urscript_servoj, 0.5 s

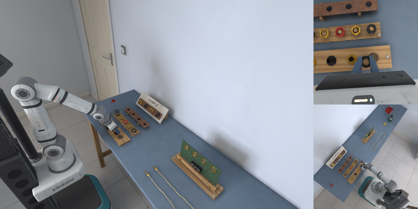R joints 20 -8 138 20 27 144, 431 -97 58, 43 1 -90, 1 -100 0, 21. Torso joints 318. Base. Camera 80 -942 883, 53 64 -56, 78 -63 2
servoj([0.3445, -0.1314, 2.4049, 0.3433, 0.4699, 2.5161])
rq_move(206)
set_torso([0.318])
set_base([0.000, 0.000, 0.0000])

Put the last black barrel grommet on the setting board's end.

servoj([0.4118, -0.1315, 2.4438, 0.3866, 0.4457, 2.4356])
rq_move(255)
